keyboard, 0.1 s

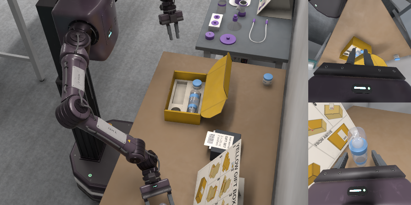R -46 1386 682, 26 53 -80, -95 1 -31, 74. L 29 1259 1562, 14 88 -46, 94 2 33, 24. Base. Camera 1456, -4 74 67, 100 6 0

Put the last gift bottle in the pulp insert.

-
